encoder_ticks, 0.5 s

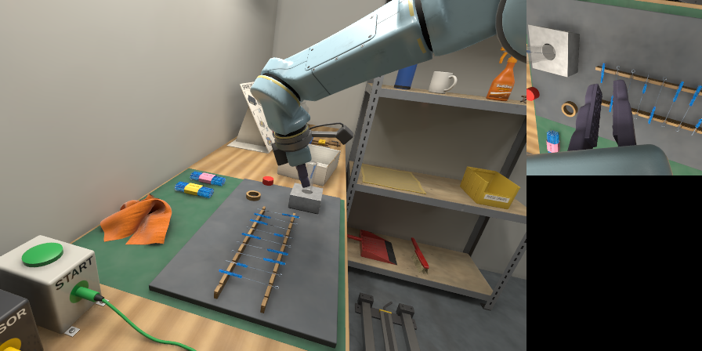R joints 5 26 -19 94 -41 88 -62, 481 -211 146, -32 -28 -91, -36 92 -16, 14. Torso joints 374. Base. Camera 451 318 364, 20 -90 -39, -96 -25 10
2100,2338,1832,3113,1584,3050,1337,14,374,0,0,2048

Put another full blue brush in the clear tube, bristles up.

2080,2248,1877,3274,1797,2785,1554,14,374,0,0,2048
